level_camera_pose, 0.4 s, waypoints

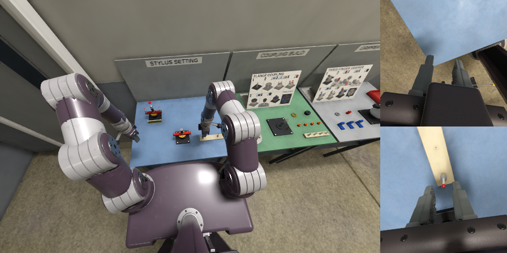R 102 838 429, 0 100 -1, 3 -1 -100, 30. L -340 711 328, 0 100 1, 88 0 -47, 34. Base. Camera 1792, 0 86 50, 100 0 0
R526710357500600499503499400030 L415678332500600501588500453034 B500500500

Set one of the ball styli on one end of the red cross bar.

R525710357500600499565499424030
